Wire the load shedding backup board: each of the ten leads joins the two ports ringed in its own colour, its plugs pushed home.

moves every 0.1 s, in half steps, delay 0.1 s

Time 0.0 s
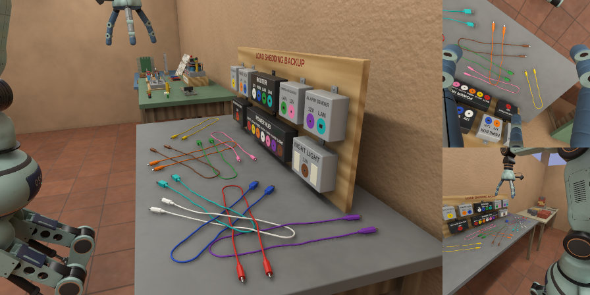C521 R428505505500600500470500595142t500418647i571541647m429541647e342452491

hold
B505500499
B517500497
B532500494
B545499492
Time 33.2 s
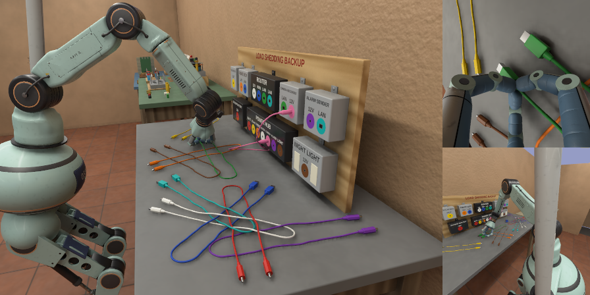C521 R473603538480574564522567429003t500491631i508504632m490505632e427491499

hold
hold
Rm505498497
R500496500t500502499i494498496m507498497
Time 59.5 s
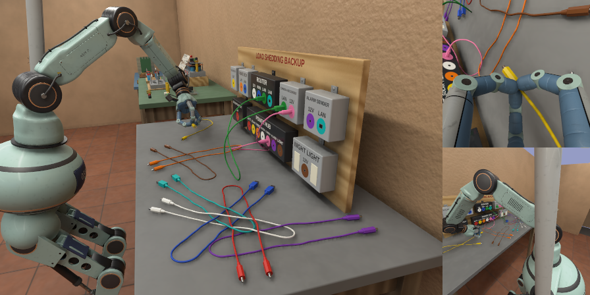C521 R467590549531563429471578556002t500494630i509504633m490504633e406489547

R544496468488452503500
R544496468488450503500
R544496468488450503500
R543496469488452503500
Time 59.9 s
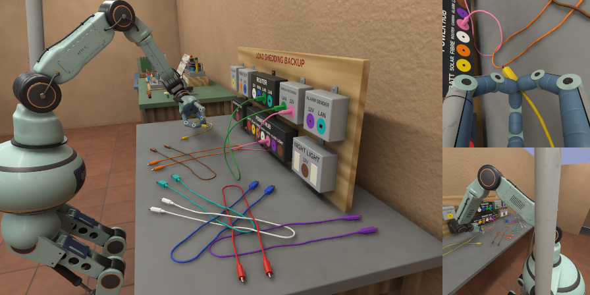C521 R478589542554558439452581534002t500494630i509504633m490504633e406483541

R544496471488452506500
R547494470488452506500
R549496471488452506500
R549494474486450505500
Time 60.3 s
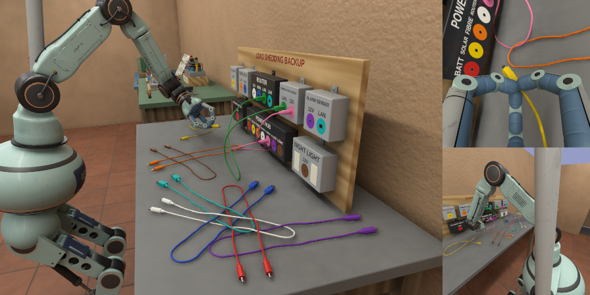C521 R488588536571556457441580506002t500494630i509504633m490504633e408479533

R548494473486452505500
R547496470488454506500
R545498469488456506500
R544502471485460506500
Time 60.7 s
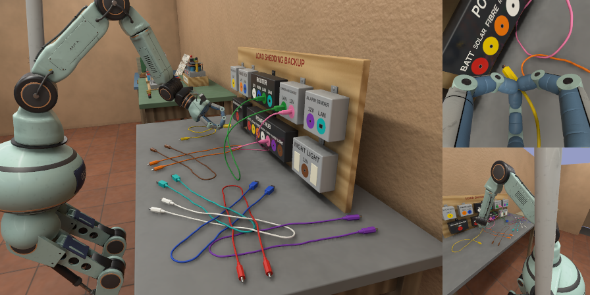C521 R500587530580557481441576473002t500494630i509504633m490504633e411476521

R547506477486468505500
R550510483489476502500
R545512493494488498500
R535512503500496497500
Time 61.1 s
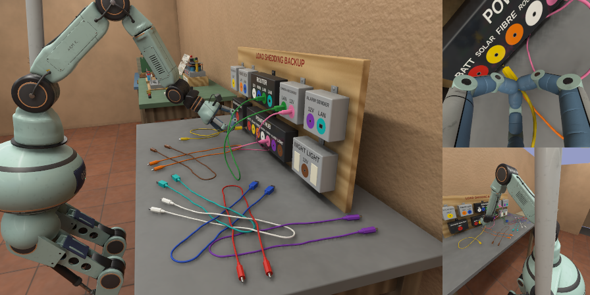C521 R509588526581558493446571455002t500494630i509504633m490504633e414478516

R521508506
R508502503501500498500
hold
hold
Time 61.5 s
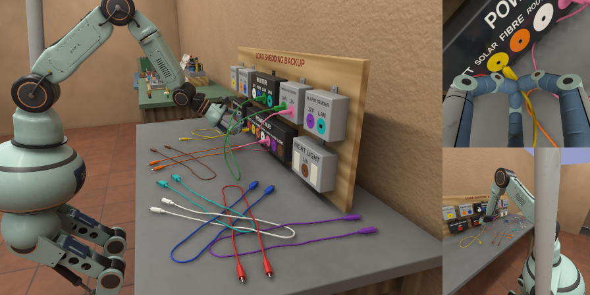C521 R514590526582557494447571454002t500494630i509504633m490504633e417481516

hold
hold
hold
R508500503498496506500
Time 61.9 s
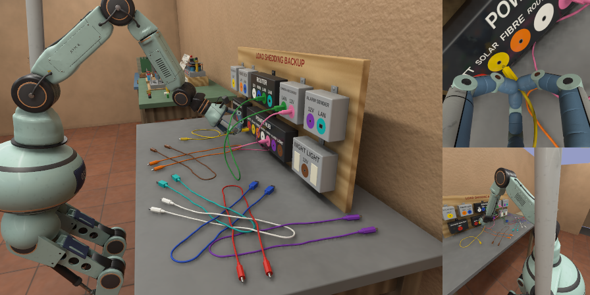C521 R514590526582557494447572454002t500494630i509504633m490504633e417481516

R514500505497492510500
R515500504498494509500
R513500502
R512500504
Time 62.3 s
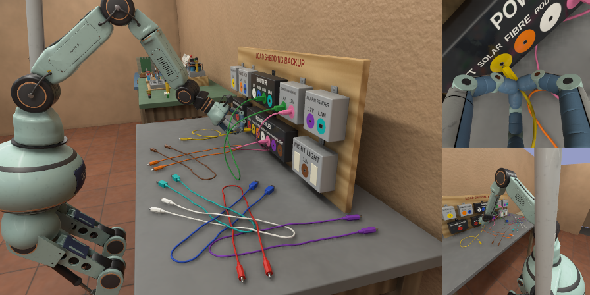C521 R516590527579561497446568451002t500494630i509504633m490504633e417481515

R512500504
R513500502
R515502504
R516500505
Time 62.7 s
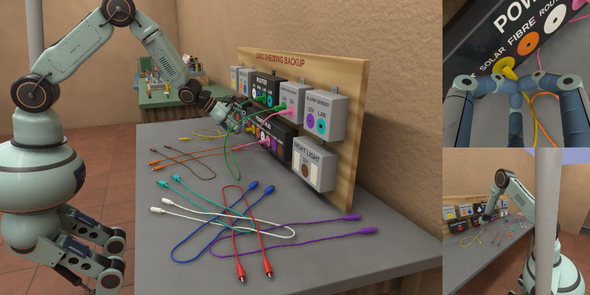C521 R518591528579561497445568451001t500495629i509505633m491505633e418482516

R516498505
R518498503
R518500503
R518500503
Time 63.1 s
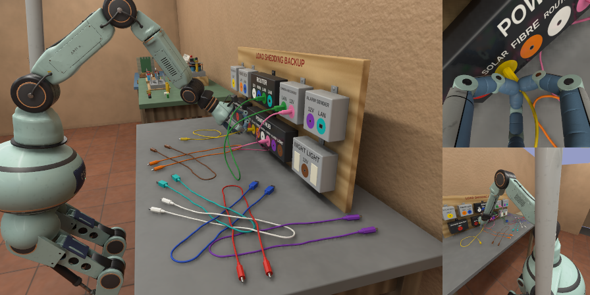C521 R520591528579562497445568451002t500495629i509506633m490506633e419483516

hold
hold
R507500500t500500501i491493494m509494494
R501500498t500493503i498498498m502498497
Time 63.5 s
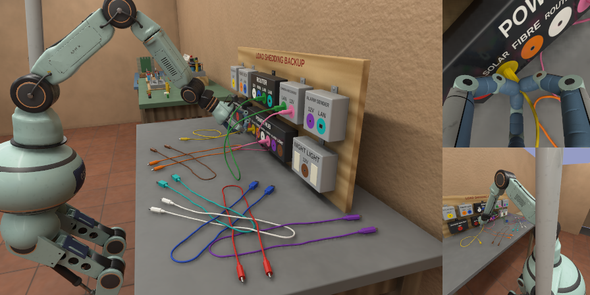C521 R520590528579562497445568451002t500496628i509507632m490506633e419483516

R498500499t500486504i506502500m494503499
R497498498t500484503i509505500m491505500
R492496497t500487503i510506501m491506501
R488490496t500495501i506503501m495503501
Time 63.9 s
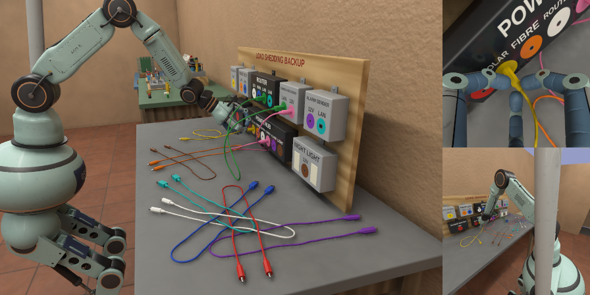C521 R520590528579561497445568451019t500481632i515509632m484509632e419482516

R485480496
R482472497
R480458497500500497500
R478450503502502497500
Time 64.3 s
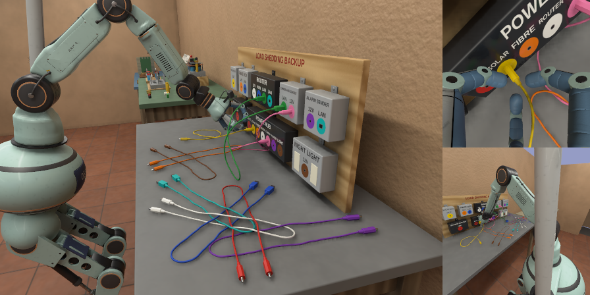C521 R516585527579561497446568451027t500479633i519511633m481511632e415478515

R471460516509516494500
R464478528517530490500
R459498532520542490500
R456514529520550493500
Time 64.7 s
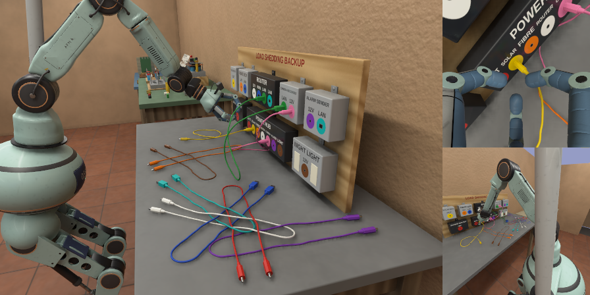C521 R508578532582556487443576471027t500479633i519511633m481511632e408473519

R455520527518554493500
R455520527516556492500
R455518527513554492500
R457514531512554494500
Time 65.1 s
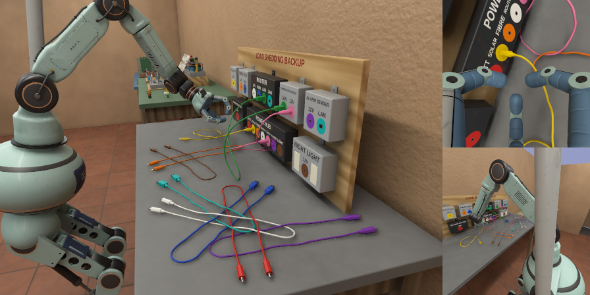C521 R498582537574555462442582504027t500479633i519511633m481511632e408478530

R461510533514556495500
R460510537514556495500
R459512539515554496500
R459512539515556496500
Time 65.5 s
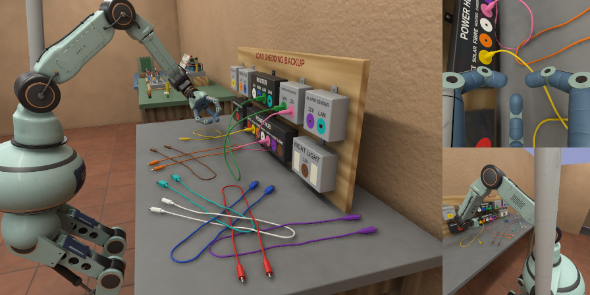C521 R489584543559557442452582531027t500479633i519511633m481511632e408483538

R460512537515556496500
R461512536514554498500
R462512531514556498500
R465512531512556497500
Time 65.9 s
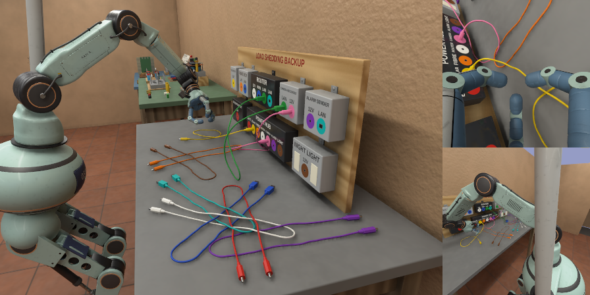C521 R479587551533563429473578557027t500479633i519511633m481511632e410492546

R466512532512554497500
R467512531515554496500
R467510531517554498500
R471510533517554498500
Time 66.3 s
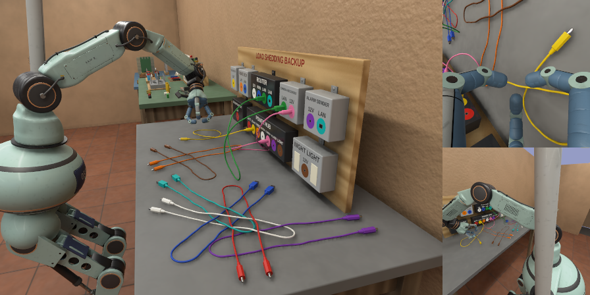C521 R470590559501571430506570571027t500479633i519511633m481511632e414503550

R472510534514552498500
R474510528512548501500
R474516521508542503500
R477520510504534505500
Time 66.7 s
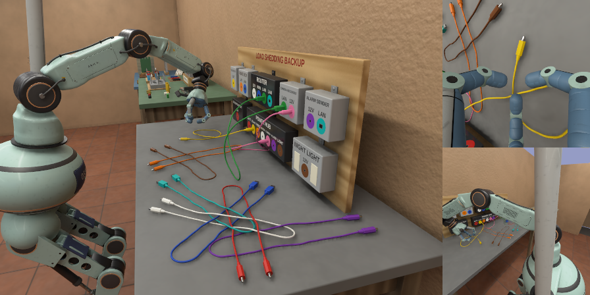C521 R464592566480576439530564570027t500479633i519511633m481511632e416508551

R481526496500522507500
R485530484497512508500
R491520486
R496506495499502502500
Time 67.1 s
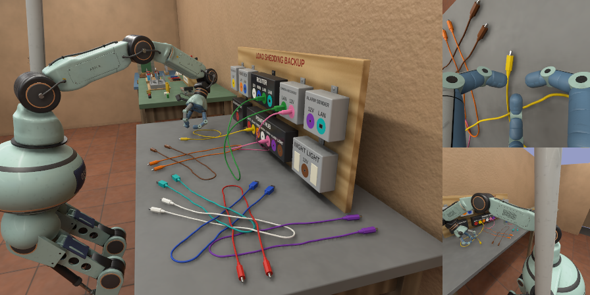C521 R459598564467575442537567565027t500479633i519511633m481511632e419513550

hold
hold
R504478505502500497500
R507458508505502494500
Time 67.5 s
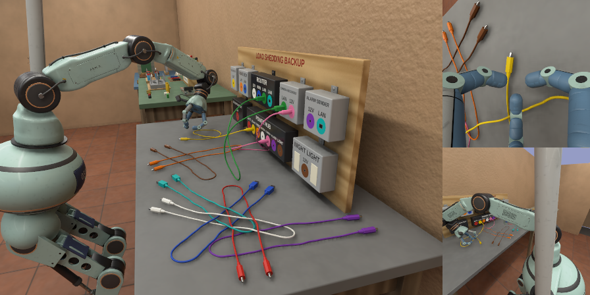C521 R459597564467574442537567564027t500479633i519511633m481511632e419514550

R504462495508516489500
R498484479510532487500
R500498470508544489500
R502504467507550490500
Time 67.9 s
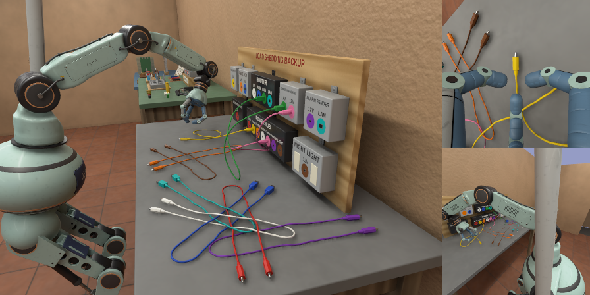C521 R460591563465580452553559561027t500479633i519511633m481511632e418505546

R505504469509552492500
R508502473509554494500
R510504477508554496500
R510506480507554498500
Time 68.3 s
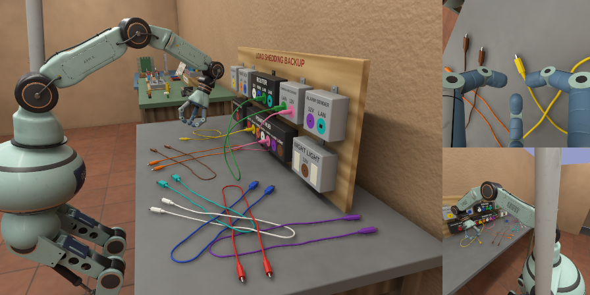C521 R461592557454585473576553537027t500479633i519511633m481511632e422499536

R510506483506550499500
R514504485504546501500
R516502489503540502500
R513506492502532504500
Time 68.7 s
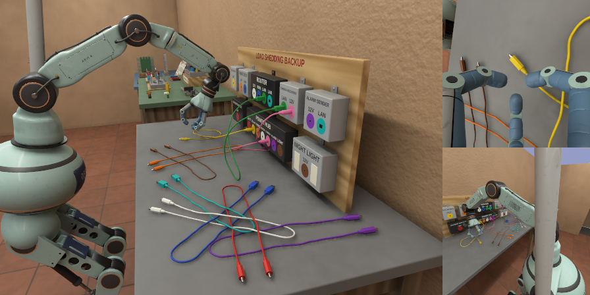C521 R463593554448585497585552506027t500479633i519511633m481511632e425497526

R502518497501522506500
R491526498500510507500
R490518500
R497506500
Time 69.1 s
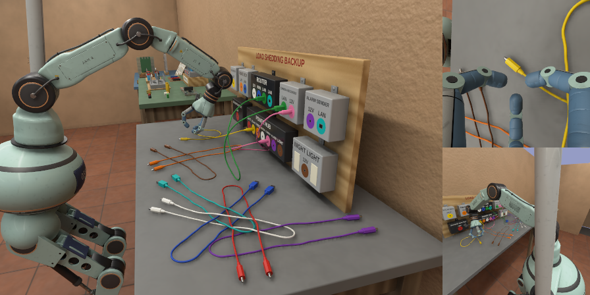C521 R463597553445583502583556497027t500479633i519511633m481511632e427500525

R500500500500500500500
hold
R497502500
R487512500500498500500
R477524500
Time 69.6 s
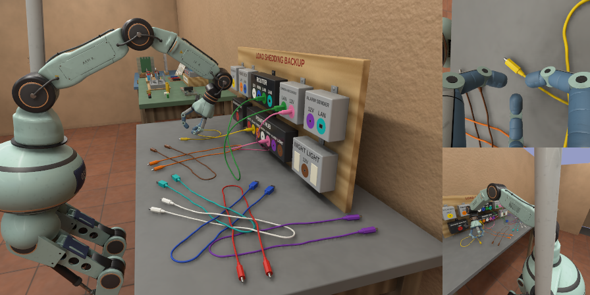C521 R463597553444583502583556497027t500479633i519511633m481511632e427500525

R477532500500498503500
R482532501
R487526500500500500500
R493518500
